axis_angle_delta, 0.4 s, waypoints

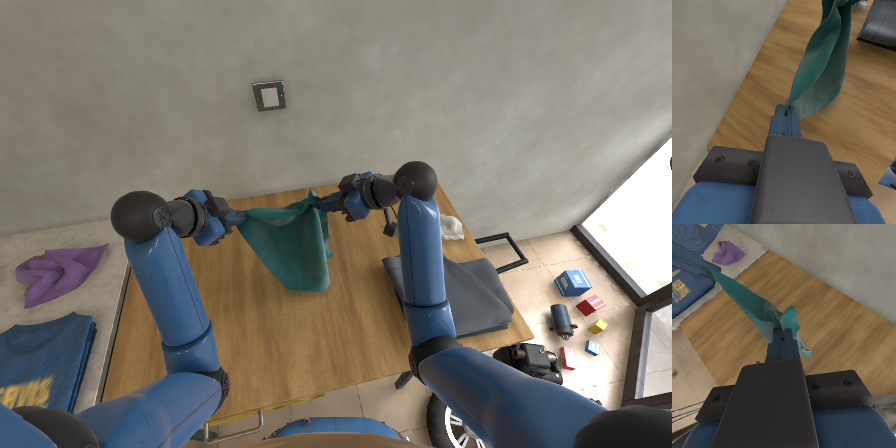R 560 22 1148, 33 72 -61, 91 -42 0, 3. L 518 216 1149, 60 -29 -75, -75 -53 -40, 2. Base. Head 0 52. Camera 106 0 1652, 62 0 -79, 0 -100 0

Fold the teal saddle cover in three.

right position: -0.1 -0.3 0.0; rotation: -0.05 0.03 -1.00 9.6; gripper: 0.5
left position: 0.0 0.0 0.0; rotation: 0.56 -0.31 -0.77 0.1; gripper: 0.0
base: 0.0 0.0 0.0
head: -0.1 0.0
